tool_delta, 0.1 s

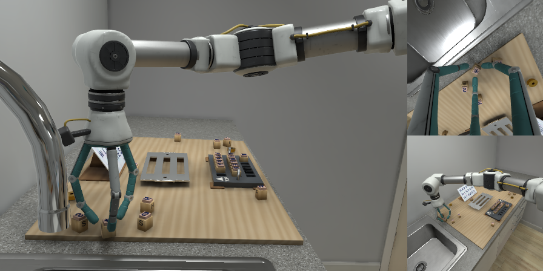R -156 312 581, 0 100 0, -43 0 90, 37, tips 0 -24 200, 22 12 200, -22 12 200. Base. Camera 360, 1 25 97, 100 -5 0

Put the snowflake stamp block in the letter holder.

R500500510500500500490t500505500i495497500m505497500 B500500500
